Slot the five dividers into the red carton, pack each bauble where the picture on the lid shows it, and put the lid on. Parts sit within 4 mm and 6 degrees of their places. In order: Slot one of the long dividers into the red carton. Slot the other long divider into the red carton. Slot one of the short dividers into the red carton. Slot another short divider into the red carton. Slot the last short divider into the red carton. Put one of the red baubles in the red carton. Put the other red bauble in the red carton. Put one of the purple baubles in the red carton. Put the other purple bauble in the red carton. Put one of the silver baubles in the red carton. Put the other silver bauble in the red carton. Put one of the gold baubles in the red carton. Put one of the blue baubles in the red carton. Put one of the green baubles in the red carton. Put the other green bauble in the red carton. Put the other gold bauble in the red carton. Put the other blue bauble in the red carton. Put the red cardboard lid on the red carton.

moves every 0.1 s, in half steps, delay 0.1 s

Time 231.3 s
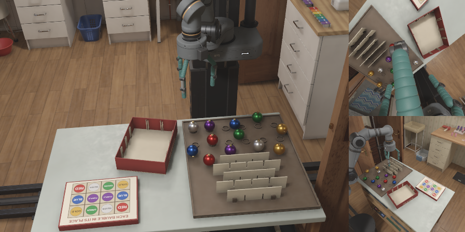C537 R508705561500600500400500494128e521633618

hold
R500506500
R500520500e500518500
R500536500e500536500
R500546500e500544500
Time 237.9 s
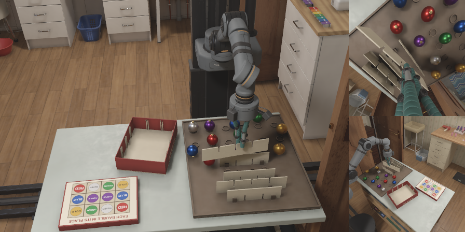C537 R549753539500600499478501597007e547660596

R399490544502464501500
R397498542500464500500
R397502542500466500500
R397502542502466501500
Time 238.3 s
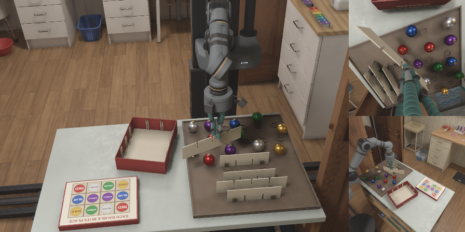C537 R527751549500600499452501588007e533653603

R399502541502464501500
R399502541502464501500
R397502542499466502500
R397502542499466502500
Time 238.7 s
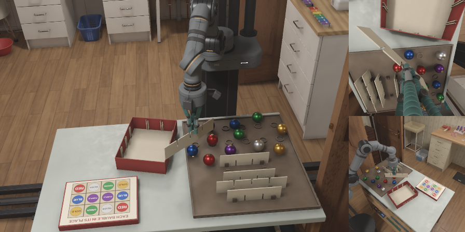C537 R505751558500600499431501573007e520651609

R397502542502466501500
R399502541502464501500
R399502541500464503500
R400504542499466502500
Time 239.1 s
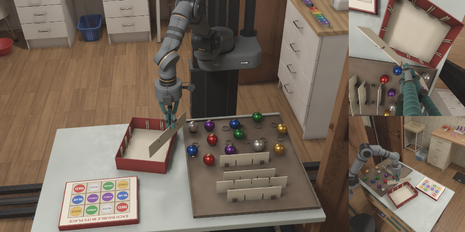C537 R483752567500600499415500553007e507651615

R404508540499468502500
R413512535499470502500
R425512529502474501500
R442510524502478501500
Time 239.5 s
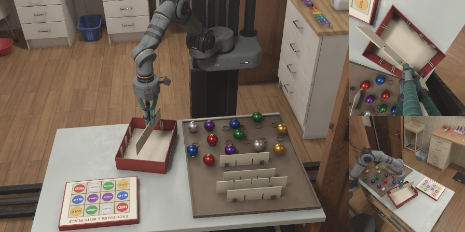C537 R462753576499600498405500531007e494653620

R455508519499484502500
R474504511499492502500
hold
hold
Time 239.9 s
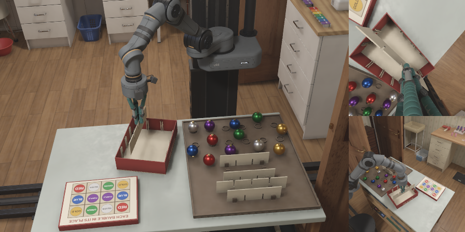C537 R452755580499600498402500519007e487655622

hold
R500500500
R499502502
R502508501498498499500
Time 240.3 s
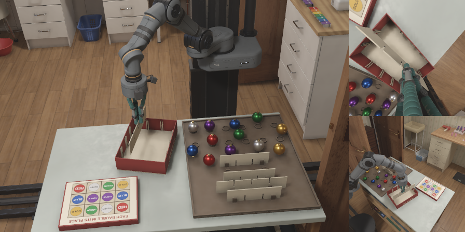C537 R452755580499600498402499519007e487655621

R503514502496498499500
R503516502
R500514503
R500512503
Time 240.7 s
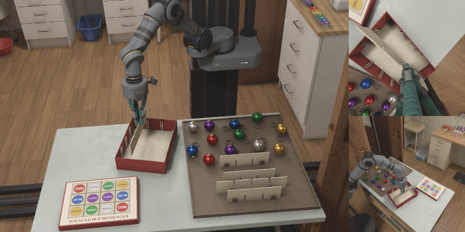C537 R453758580499600496402500518007e487655622

R500510503501500498500
R500512503503500500500
R498514499503500500500
R501518496506500499500
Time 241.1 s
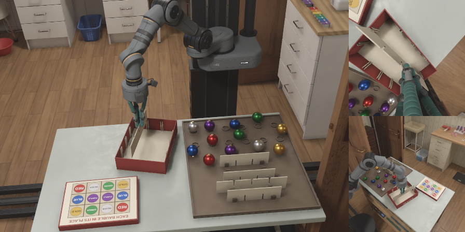C537 R453761581500600497402500518007e486656621

R500522497506500499500
R500532497
R498540499
R500544500
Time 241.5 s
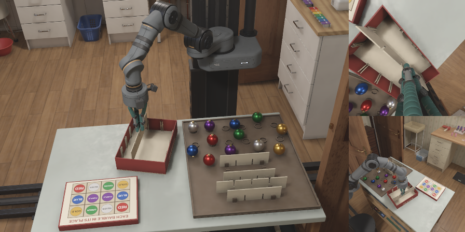C537 R453766580500600500402500518007e485659618

R500540500500500500500
R500530500
R500522500
R500514500
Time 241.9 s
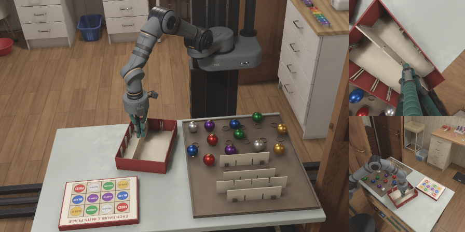C537 R453774580500600500402500518007e483663615

hold
R500504500
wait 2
R500500500
hold
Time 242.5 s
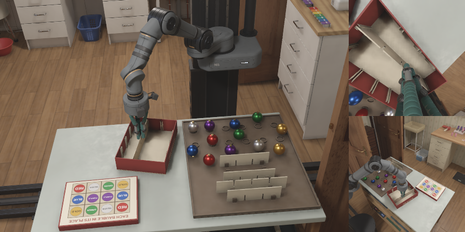C537 R453775580500600500402500518007e482664614

hold
hold
R500500500500500500523
hold
hold
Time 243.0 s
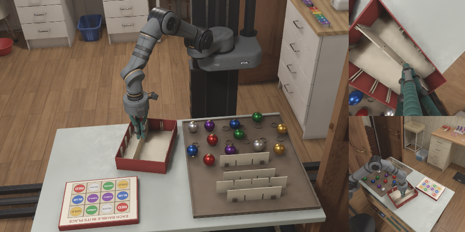C537 R453775580500600500402500518010e482664614

hold
hold
hold
R500490500
